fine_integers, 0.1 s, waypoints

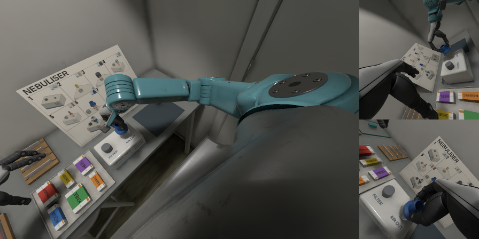R 464 -102 155, -7 -1 -100, 97 23 -8, 27, tips 16 25 124, 24 67 125, 6 68 125. L 457 161 197, 22 -26 -94, -61 71 -34, 96, tips 15 12 123, 21 -106 124, 4 -106 125. Base. Camera 102 -53 597, 39 -42 -82, -73 -68 0
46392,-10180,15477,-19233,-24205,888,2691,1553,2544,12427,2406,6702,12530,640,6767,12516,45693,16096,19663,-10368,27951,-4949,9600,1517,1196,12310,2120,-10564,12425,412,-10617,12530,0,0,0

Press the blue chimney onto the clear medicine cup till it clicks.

46245,-10315,15277,-19314,-24313,510,1291,1545,3121,12326,2300,6491,12517,630,6552,12470,45710,16091,19743,-10368,27950,-4949,9600,1515,1193,12311,2122,-10561,12426,412,-10614,12531,-29,-5,0
